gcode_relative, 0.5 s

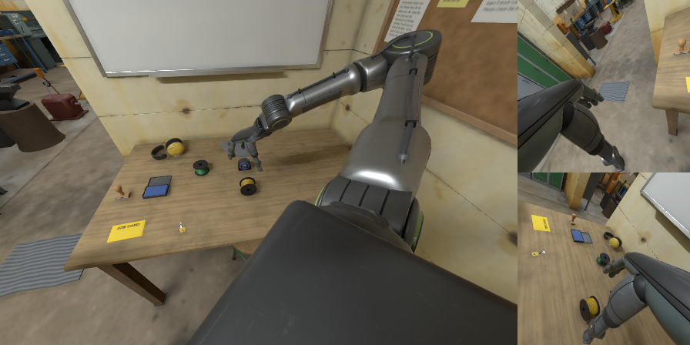R 461 -486 986, 0 0 -100, 100 0 0, 114, tips 18 -13 147, 28 124 148, 7 125 149, -12 47 80, -26 45 75. L 729 265 986, 0 0 -100, -100 0 0, 114, tips 18 13 147, 25 -124 148, 5 -125 149, -15 -125 145, -33 -123 122. Camera 103 -70 1427, 42 -60 -67, -82 -58 0

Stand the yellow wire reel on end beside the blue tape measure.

T1 G91 G1 X-3.9 Y-1.0 Z-18.9 A-7.3 B-2.4 C7.2 S114.2
T1 M100 (little) 0.2 -0.1 -2.1
